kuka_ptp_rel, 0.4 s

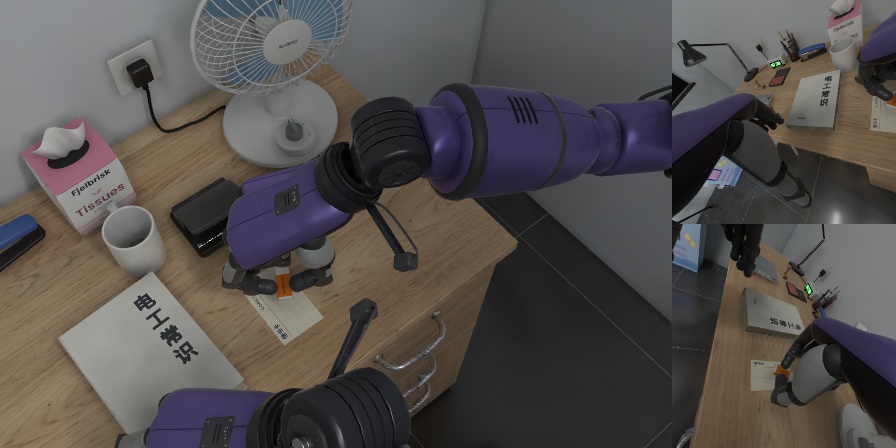R joints 14 21 -18 103 19 -70 7, 752 -311 772, 2 -1 -100, 97 25 2, 5, tips 30 59 195, 31 101 198, 11 79 110, -17 75 98, -38 73 89. L joints 39 5 -56 91 3 -87 56, 763 -35 838, 0 0 -100, -100 0 0, 168, tips 26 18 216, 37 -182 218, 7 -183 219, -22 -184 213, -49 -181 180. Torso joints 576. Camera 582 165 1744, 9 -52 -85, -99 -13 -3

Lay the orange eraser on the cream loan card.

R: PTP_REL {A1 -0.78, A2 -0.65, A3 -0.76, A4 -2.79, A5 -0.15, A6 3.89, A7 -1.20}
R: GRIP(0.0)
